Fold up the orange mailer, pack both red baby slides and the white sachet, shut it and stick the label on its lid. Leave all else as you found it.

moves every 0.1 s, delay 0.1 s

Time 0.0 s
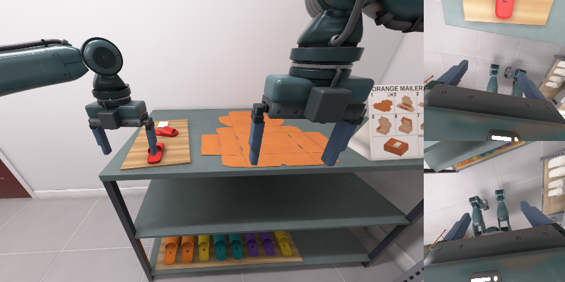C531 R532540300499600501600501497110e600499273 L448559332501600500600499497110e392516283 E501530

hold
B503498500
B510494500
B519487499
B529481499
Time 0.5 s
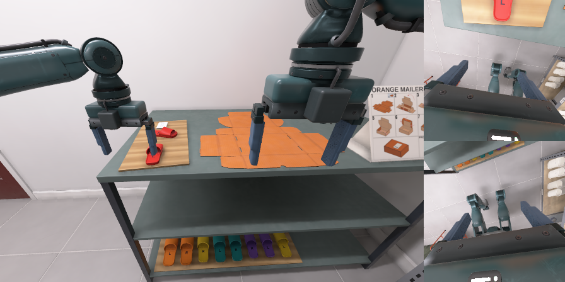C530 R532540300500600501600500497110e600499272 L448559332501600500600499497110e391516282 E501530

B537475499
B543471498
B547468498
B550466498
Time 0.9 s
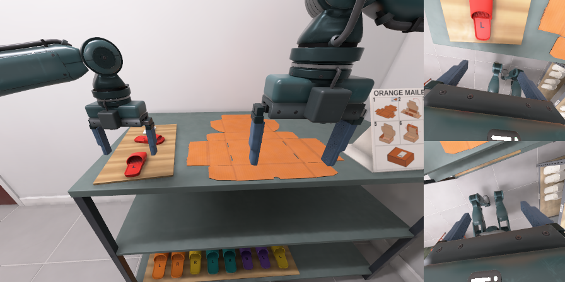C530 R532540300499600501600501497110e599499271 L448559332501600500600499497110e390516280 E501530

B552465498
B551466498
B547469498
B542472499
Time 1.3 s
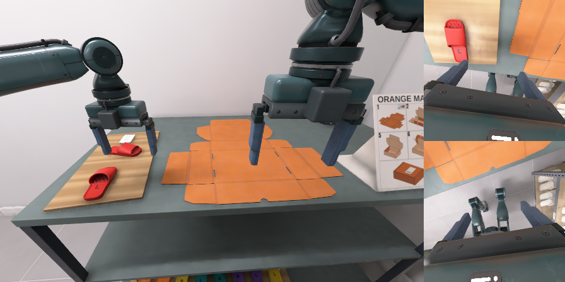C531 R532540300499600500600501497110e598499270 L448559332501600500600499497110e390516280 E501530

B536476499
B529480499
B520486499
B511493499
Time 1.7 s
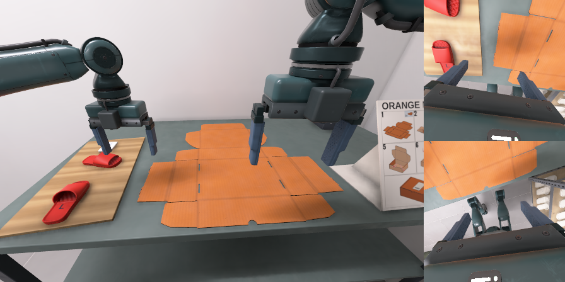C531 R532540300499600500600501497110e599499272 L448559332501600500600499497110e391516281 E501530

hold
hold
hold
hold
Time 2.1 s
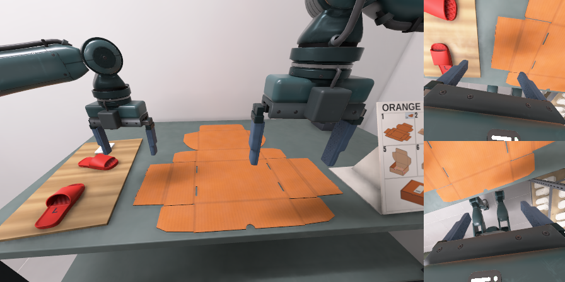C530 R532540300499600501600501497110e601499273 L448559332501600500600499497110e392516283 E501530

hold
R490509515497512512500 L499507511505508505500
R480517530494524525500 L499514522510516510500
R480520538491530529500 L501516527512518512500
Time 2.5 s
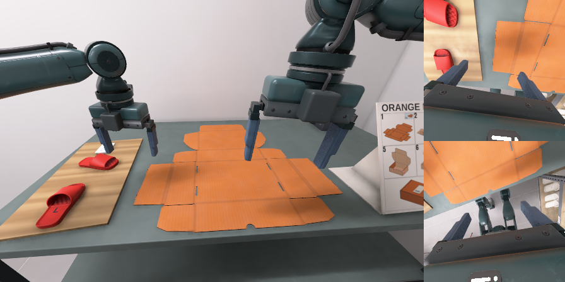C530 R529542304487599499598512485110e602501274 L448561335496600506599505489110e393516283 E501530

R481518538489531528500e517528505 L501512527513517512500
R483516537487533528500e515526503 L503508527512516512500
R487514538484534527500e515527501 L506506528512514512500
R491513537481534526500e513527501 L508504528512512511500
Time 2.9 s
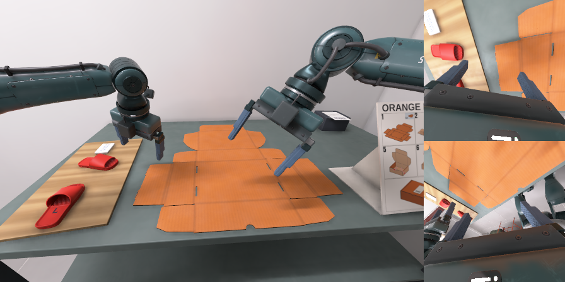C530 R521550320447585498568542440110e609513276 L449566347482595526591526468110e397516287 E501530

R493511536479534525500 L509502526511510510500
R495509535477534525500 L511499525511507509500
R498507534476533524500 L512498525511505507500e518495509
R500505533474531524500 L513497523510503506500
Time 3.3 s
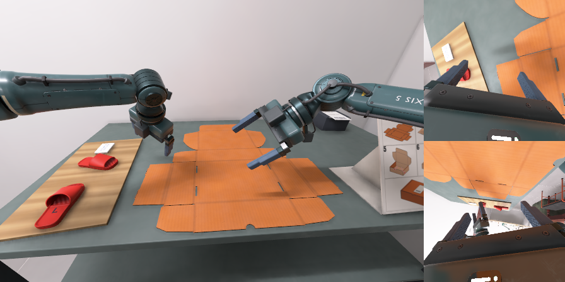C531 R519554336420560509513531406110e613524277 L454566358474586545581545462110e404515292 E501530

R501503532472530525500 L513496521510500505500
R503501532471528525500 L514497520509498503500
R504499530470526525500 L514497518509496502500
R505497530469525526500 L513497516508494500500
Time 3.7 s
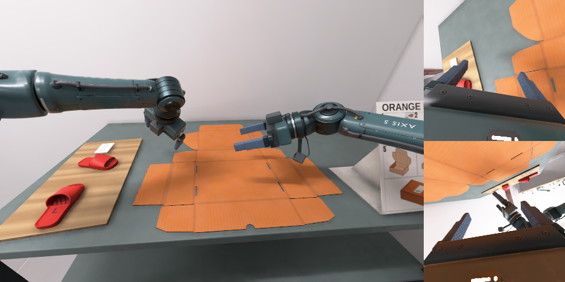C531 R520555350410534527467484407110e616533277 L460565367468577556578554469110e413514296 E501530

R506496530468524527500 L513497514507493498500
R507495530467522528500e498510504 L513498513507491497500
R507495529468521528500 L512499511506490497500
R508495529468520528500 L511500508505489495500
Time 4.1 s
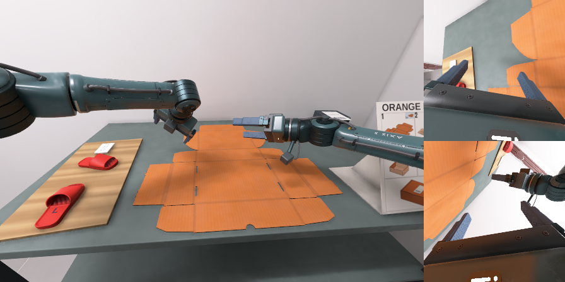C530 R523554363413514546458429443110e616539278 L465564373463572559582555485110e422515300 E501530

R508495529468519529500 L510500507505489494500
R509496530469518529500 L508501506504488494500
R510498530469518528500 L508503504503487493500
R510499528470518528500 L507503502502487492500e514503503
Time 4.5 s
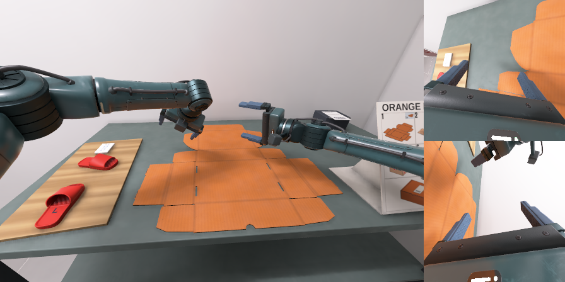C531 R527552376425505566488401494110e614543281 L470565376459572556588547504110e429517302 E501530

R510499527471518527500 L505504501501488492500e513502503
R512503526471518526500 L504504501500488492500
R512504525472518525500 L504506500499488492500
R513508523473518523500 L503505499498489492500
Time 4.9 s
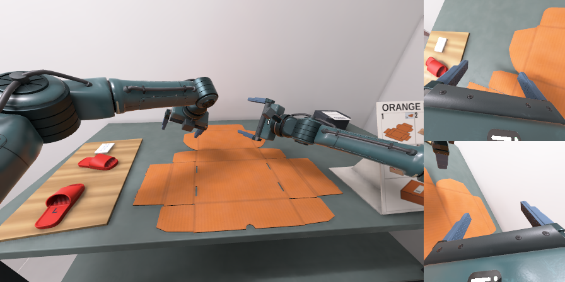C531 R532552388442510581533412534110e610545284 L472567377458576549591536522110e435519304 E501530

R513510520473518521460 L502506498498491492460
R514511517474519519460 L501506498497492492460
R515513514475519517460 L499506498496493492460
R516515510475518515460 L499506497495495491460
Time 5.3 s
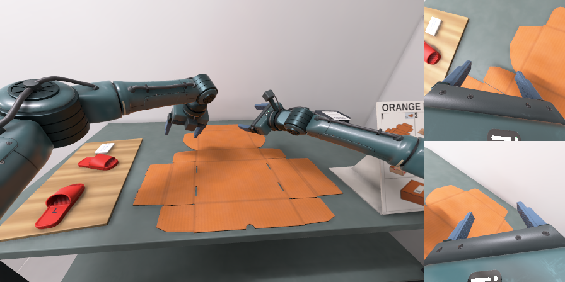C530 R538557396460528587569446549091e606543288 L473569376461583540591527533092e437522305 E501530

R517516506475518513460 L498506497495497491460
R519516502475518510463 L497505498495499491461
R520517498475517508500 L497504498494500492500
R521516493474516506500 L496504497494502491500
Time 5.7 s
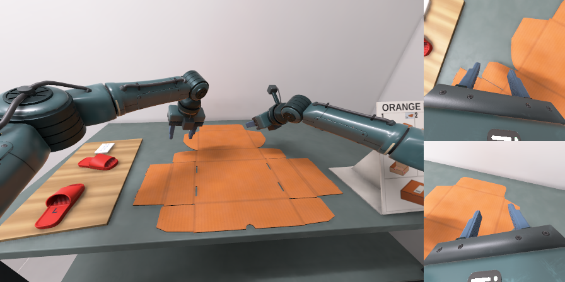C531 R546564398475554581589480541055e601541292 L471571375471591531592517535056e434524305 E501530

R522515489475515504500 L496505496494505491500
R523513484475513502500 L495504497495507491500
R525513480475512502500 L495503497495508491500
R526510476475511501500 L495502496496510491500
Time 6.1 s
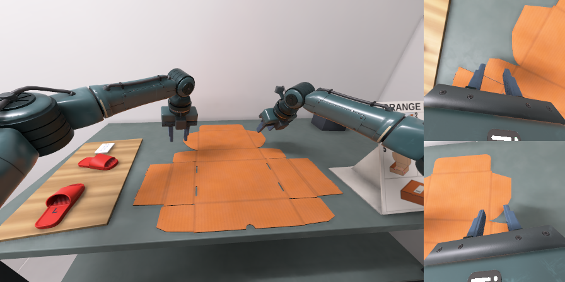C531 R556571393486580559597499525040e597538294 L470573374486596525596507526040e427526305 E501530

R526507473475509500500 L494502495497512491500
R526504470475507500500 L494502494497513491500e478503494
R524502471477506500500 L494501495498512491500
R515501481486504500500 L496500497499507495500
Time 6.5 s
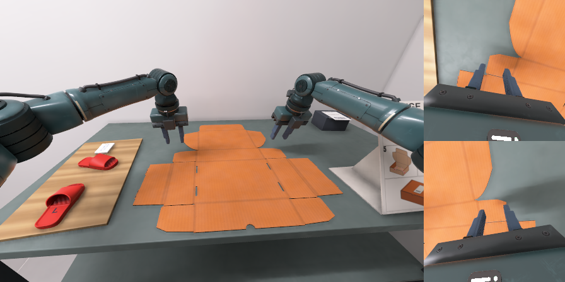C531 R567573380490596527599507511040e595535295 L467574371503598521599495509040e418528303 E501530

R505501493495501500500 L499500499500503498500
hold
hold
hold
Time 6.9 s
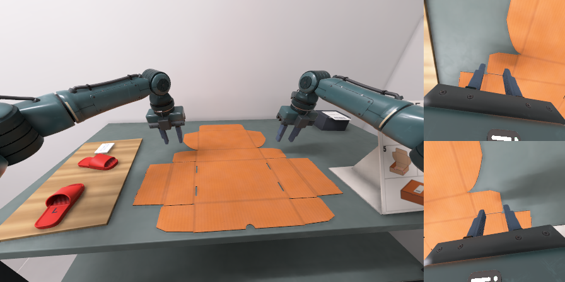C531 R569574377490598519599509508040e594534296 L466573371508597521600491504040e414529302 E501530

hold
R506494484490485494500e491490503
R512488467480471488500e484485505
R513485461477465486500e482485506
R513487461476465486500e485488503
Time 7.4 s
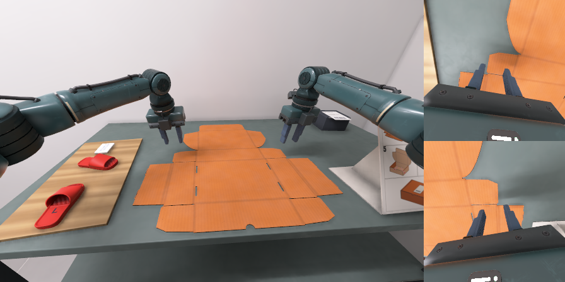C531 R571571370496600504596503528040e591531297 L466574371508597521600491504040e415529302 E501530

R513487463477468487500e490487501
R512488466479470487500e493479497
R513490466479470487500e494468491
R516489462477468487500e496463487
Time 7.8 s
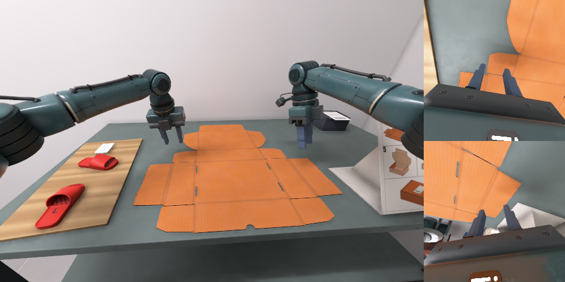C530 R576566354521595475571502570040e586524297 L466574371508597521600491504040e415529302 E501530

R522490458476467486500e502465483
R527493457476466486500e508470481
R531495456475466486500e514475478
R533496456475466486500e518478475
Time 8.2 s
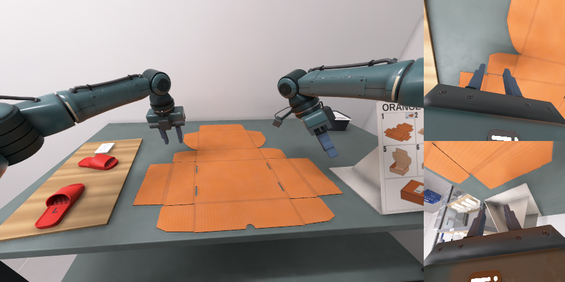C531 R585562337555576465531520593040e587509290 L466574371508597521600491504040e415529302 E501530

R531507464479470488500e519489480
R526526477484477491500e516503492
R518530489490486495500
R508516497496494498500 L500501500
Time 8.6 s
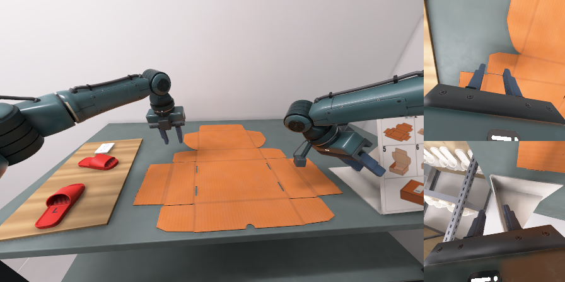C530 R598566322581553476496547588040e595504282 L466573371508597521600491504040e415529302 E501530

hold
hold
hold
hold
R510507498
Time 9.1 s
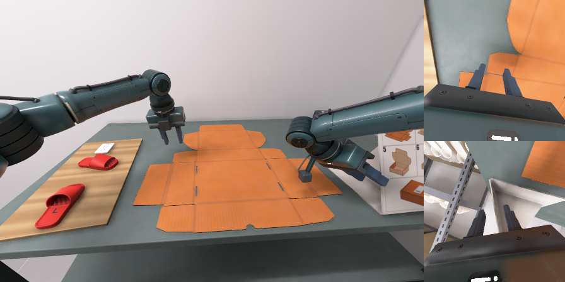C531 R600571321583551478492550586040e596506283 L466574371508597521600491504040e414529302 E501530

R520513495
R524515494500499500500
R522513494
R513508496
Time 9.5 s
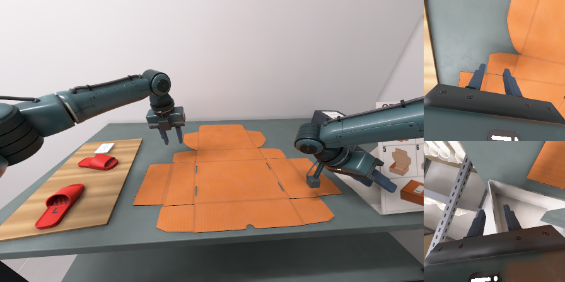C531 R607575319583551479492550586040e601508281 L466574371508597521600491504040e414529302 E501530

hold
R500500500
R500500501500500500460
hold
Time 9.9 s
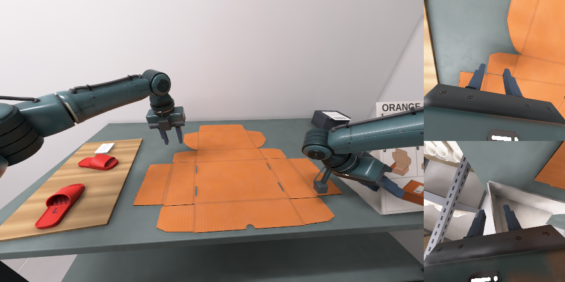C531 R610577318584551479492550586040e603509279 L466574371508597521600491504040e414529302 E501530

hold
hold
hold
hold
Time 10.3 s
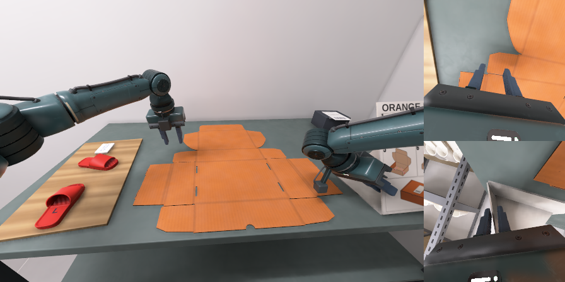C530 R610577318584551479492550586010e603509279 L466574371508597521600491504040e414529302 E501530

hold
hold
hold
hold
R502500513
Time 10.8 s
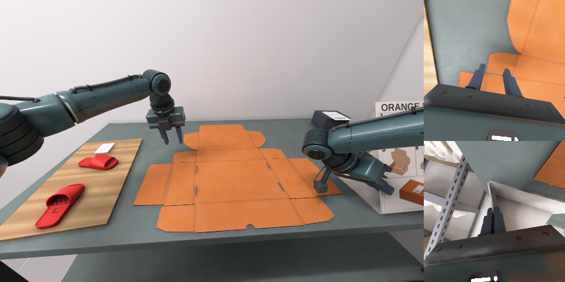C530 R610577318584551479491549587003e603509279 L466574371508597521600491504040e414529302 E501530

R505500527499501500500
R506501533
R506501532500501500500
R505501531e490515515
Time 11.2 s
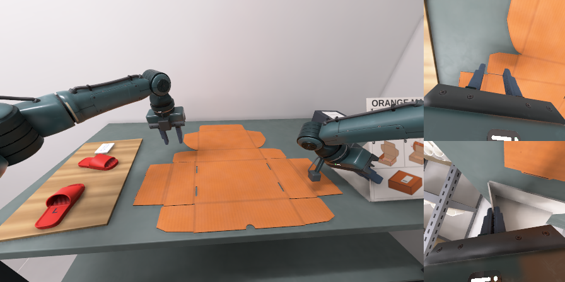C530 R612577329583551477493549587003e600512284 L466574371508597521600491504040e414529302 E501530

R505501531499500500500e491517514
R505501526499500500500
R504501520499500501500
R502501515
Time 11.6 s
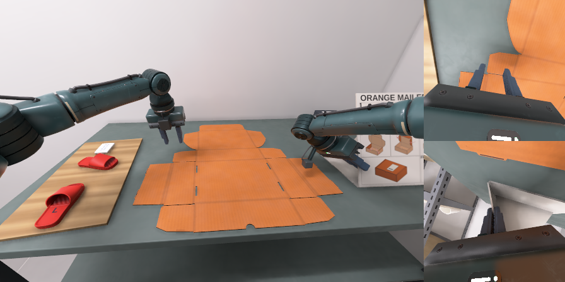C530 R615577341583551476495549587003e595518290 L466573371508597521600491504040e414529302 E501530

R502501511
hold
R500501502500499500527
hold
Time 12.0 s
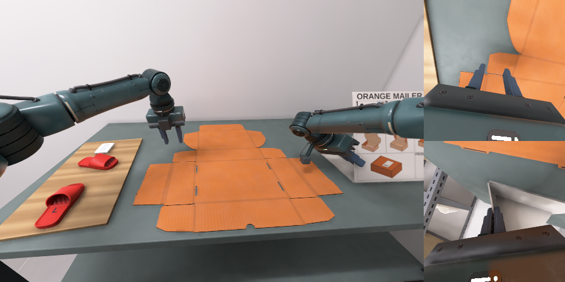C530 R615577344582551475495550587004e592520293 L466573371508597521600491504040e415529302 E501530

hold
hold
hold
hold
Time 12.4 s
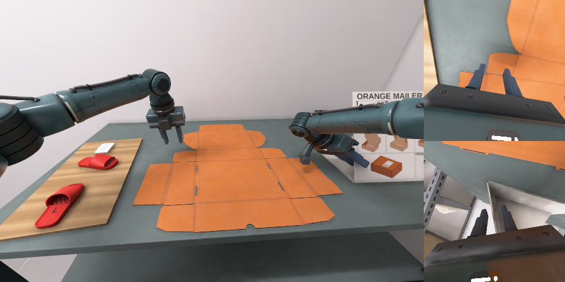C530 R615577345583551476495550587030e592520293 L466573371508597521600491504040e414529302 E501530

R498498501
R483488505
R467480509501503501510
R463483508509514505500
R468492504517525510500
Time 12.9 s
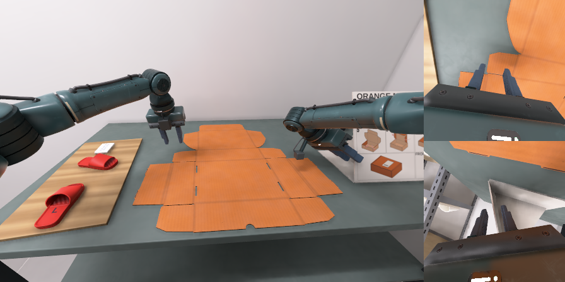C530 R608572347582552475496549587033e588519294 L466573371508597521600491504040e414529302 E501530

R472496502521531512500e490502505
R471496502522532512500e494499502
R471496502523532512500e503498498
R472497503522531512500e508497495
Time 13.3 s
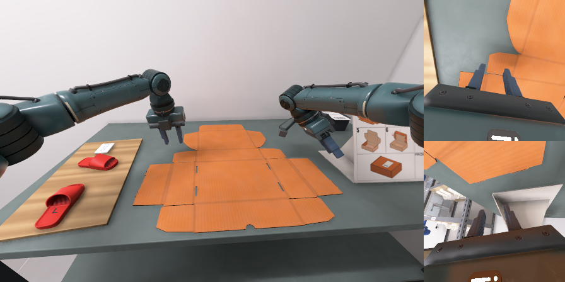C531 R594570348558573463529524593040e583520297 L466574371508597521600491504040e414529302 E501530

R473498507522532512500e510496494
R474500513522532512500e511497494
R477504523522532513500e509502496
R480507532522532513500e505505499
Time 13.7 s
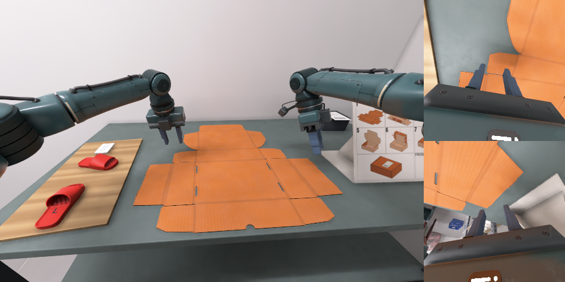C530 R582569352525592471568504573040e587519295 L466574371508597521600491504040e414529302 E501530

R481509538522532512500
R481509541522531512500
R482510542523531512500
R484510539521530512500
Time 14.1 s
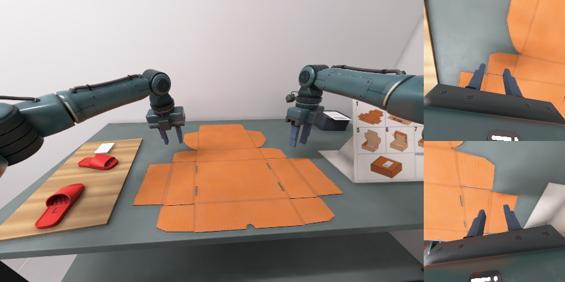C530 R574571367499600498594502534040e588521295 L466574371508597521600491504040e414529302 E501530

R489505525513519508500
hold
hold
hold
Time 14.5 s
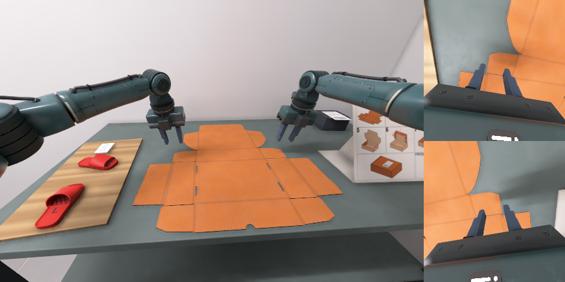C531 R569574378490598519599509507040e591523295 L466574371508597521600491504040e414529302 E501530

hold
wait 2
Re502505500
Re504511501
Re504514502
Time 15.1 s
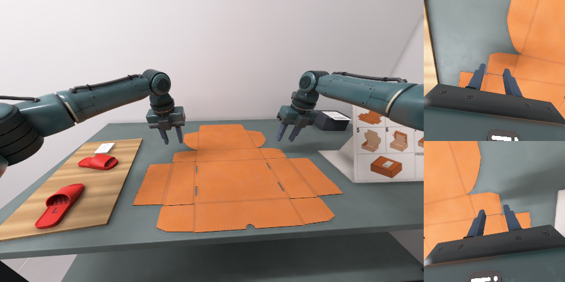C530 R570574378490598520599509507040e591524295 L466574371508597521600491504040e414529302 E501530

R500500501501500500500e504514502
Re503514502
Re502514502
hold
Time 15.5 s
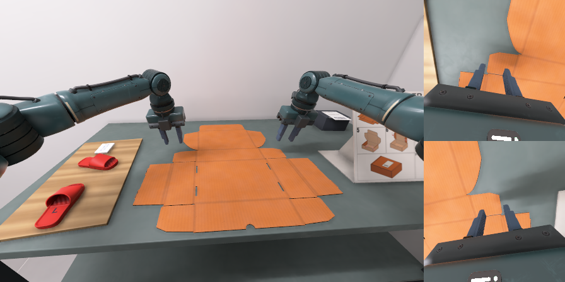C530 R570574379490597520599509507040e593530295 L466574371508597521600491504040e414529302 E501530

Re500505501
hold
hold
hold
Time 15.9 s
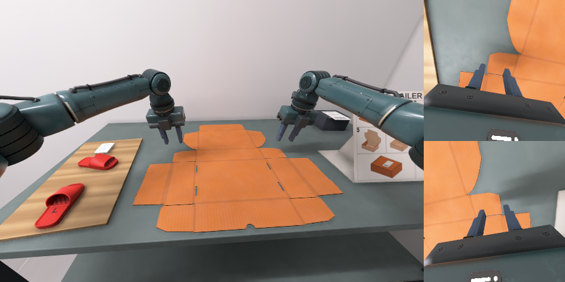C531 R570574378490597520599509507040e593533296 L466573371508597521600491504040e414529302 E501530

R498520499 L501517499
R497539499500500499500 L503533498
R499540500499500499500 L502535498
R500526500 L500526499
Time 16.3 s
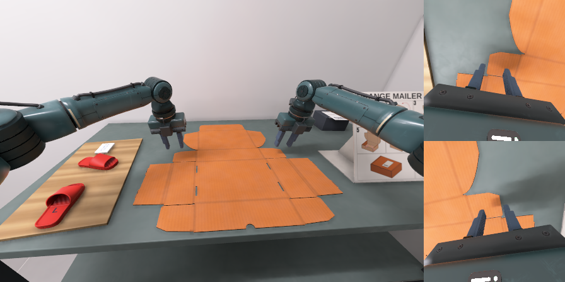C530 R569582378491598520599508507040e594537296 L467581370508598521600491504040e414533302 E501530

R500512499 L500519499
L500515500
R500503500 L500509500499500501500
hold
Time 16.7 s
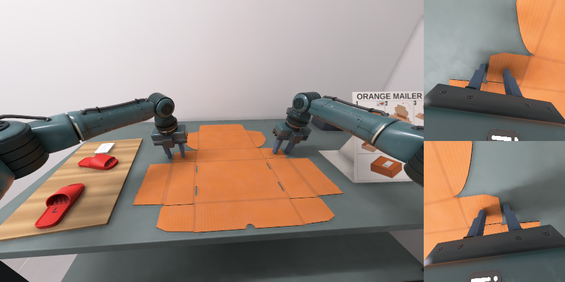C530 R569589378491598520599508507040e595540296 L467590370508597521600491504040e413537303 E501530

hold
hold
R495501500 L505502501
R492499500 L509500501
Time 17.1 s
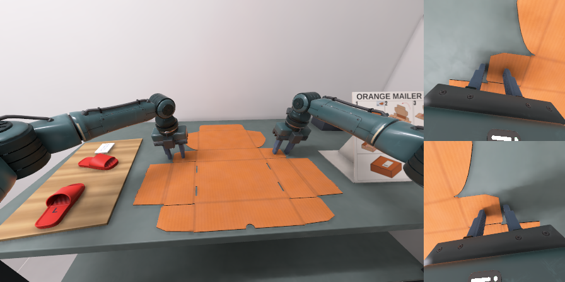C530 R569589379491598520599508507040e595540296 L467590370507598521600492504040e413537303 E501530

R492497500 L508498501
R496494500 L504495501
R496487499 L504487501e502491499
R494480499 L506480500
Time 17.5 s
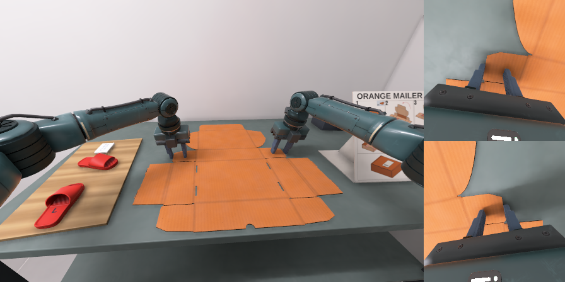C531 R567588378492598519599507507041e594539296 L469589370506598520600493505041e415537303 E501530

R493475500 L507475500
R492478500500500501500 L508477501500500499500
R503500500500499504500 L497500500501501496500
R516524501499498507500 L484525499501502493500
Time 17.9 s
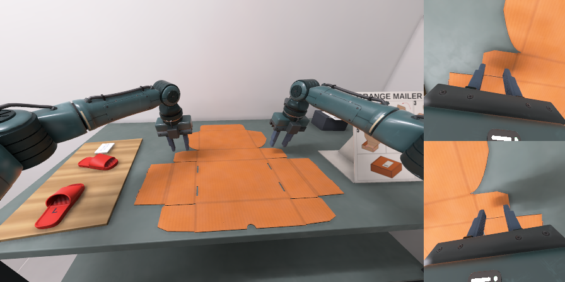C530 R564579378490598520599508507040e592536297 L472580371507598520600492504040e418532304 E501530

R515527501499498509500 L485528499500502491500
R505516500500498510500 L495516499500502490500
R496504499500498509500 L504504499501502491500
R491496499499499509500e500499501 L509497501501502491500
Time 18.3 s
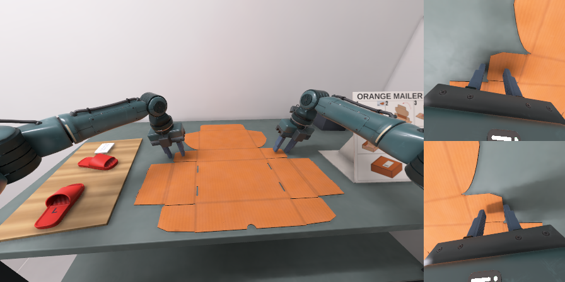C531 R569587378478596518597521510040e596542295 L468588370520596521598479501040e408539301 E501530

R488483499499498511500 L512484501500502489500
R488471499499497512500 L512472500501502488500
R483469498499498509500 L517469500501502490500
R475472498500499506500 L525472502500501494500e513490505
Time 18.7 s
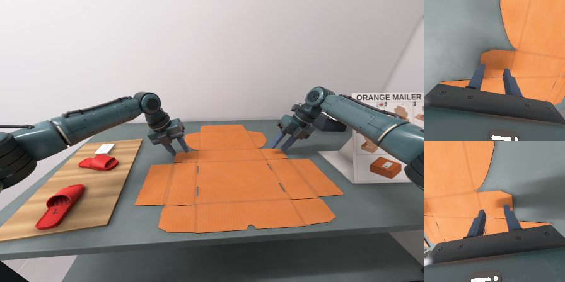C530 R564581378462591516592536513040e596542295 L472583370535591521593464498040e406541300 E501530

R470479498 L531479502500501497500e521488509
R468486497 L533485502e524490509
R466493497 L533494502e525494509
R466501498 L534500503
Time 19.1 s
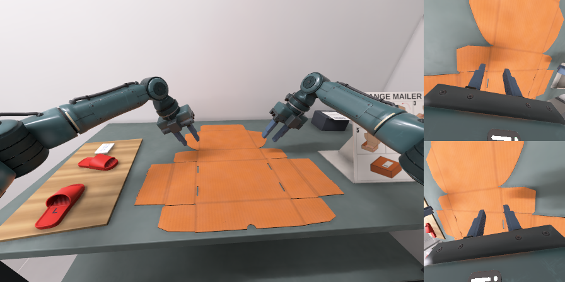C530 R552571377457589516590541514040e593538297 L484572371541589520591459497040e414536303 E501530

R467509498 L533508503
R468516498e491504505 L532515502
R474522498 L527522502
R479525498 L521526502
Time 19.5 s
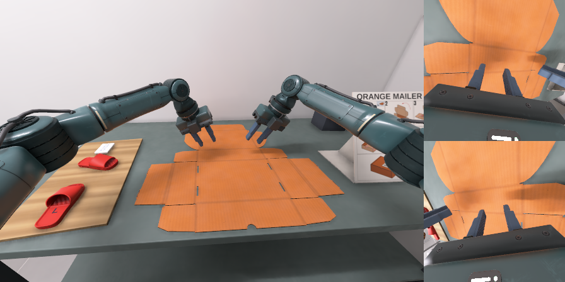C531 R537574376457589516590541514040e588539299 L499575372541589520591459497040e425537306 E501530

R486525499 L514525501
R493519500 L507519501
R497510499
R500499500 L499499500500500501500
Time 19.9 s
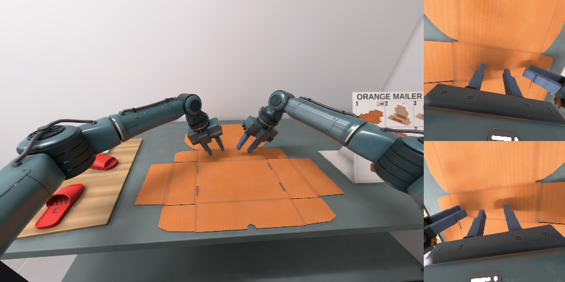C531 R531584376457589516590541514040e587544300 L506585372541589520591459497040e430542308 E501530

R508482501500500497500 L493482499500499503500
R515468502500501494500 L485468499500498506500
R525464502501502490500 L475464498500498509500e497472497
R532471498500503488500e503475496 L469470494498498512500e494473494
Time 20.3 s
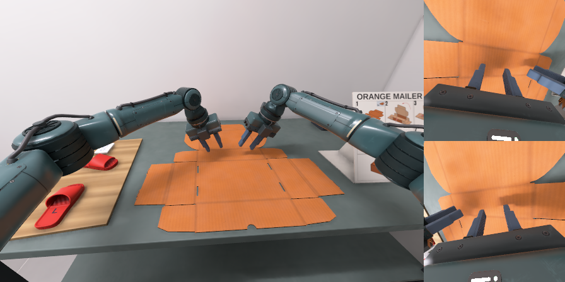C531 R534578376461591516592537513040e586540300 L502579372537591521593463498040e430537307 E501530

R532480478496502489500e518480489 L472479474494498511500e485478493
R528488456493501490500e531487483 L479489452491498508500
R527496445492501492500e540493475 L482496443492499506500
R527501443493501494500 L482501441493500505500
